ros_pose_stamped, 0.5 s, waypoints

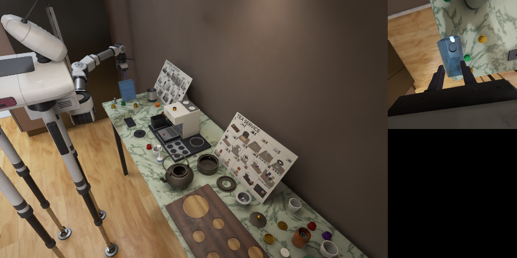R 634 519 199, 1 -1 -100, 0 -100 1, 38. Base. Camera 193 -1096 964, 45 64 -62, 84 -54 4
pose: {position: {x: 0.6341, y: 0.5188, z: 0.1994}, orientation: {x: 1.000, y: -0.002, z: 0.005, w: 0.005}}
gripper: {position: 0.0381}
base: {forward: 0.0000, left: 0.0000, turn_left: 0.000}

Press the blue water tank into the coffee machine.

pose: {position: {x: 0.6358, y: 0.5170, z: 0.1906}, orientation: {x: 1.000, y: -0.007, z: 0.002, w: 0.000}}
gripper: {position: 0.0741}
base: {forward: 0.0000, left: -0.0002, turn_left: 0.000}
